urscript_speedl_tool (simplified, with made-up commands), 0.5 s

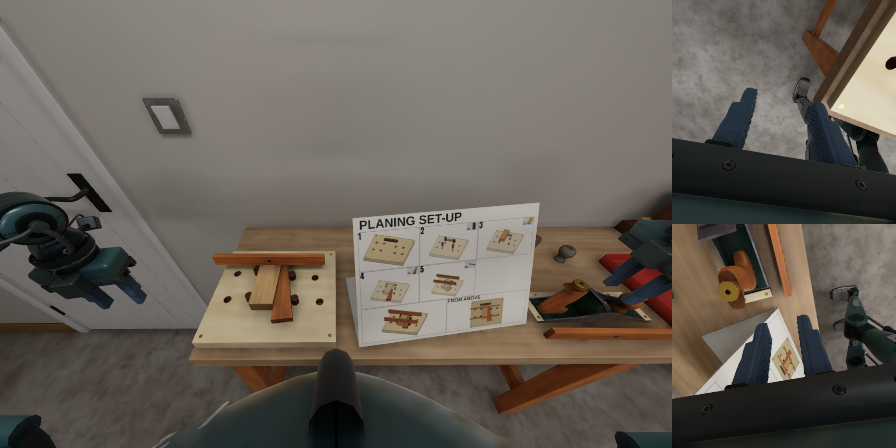R 521 356 228, -1 100 1, -2 1 -100, 26. L -422 403 236, 0 100 0, 98 0 17, 50. Base. Head 0 41. Camera 555, 0 66 75, 100 0 0

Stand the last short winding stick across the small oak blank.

right: speedl(in_tool([0.219, 0.006, 0.086, 0.00, 0.00, 0.00]), a=5)
right: rq_move(195)
left: speedl(in_tool([0.000, 0.000, 0.000, 0.00, 0.00, 0.00]), a=5)
left: rq_move(138)
set_base([0.000, 0.000, 0.000])
set_head([0.00, 0.00])
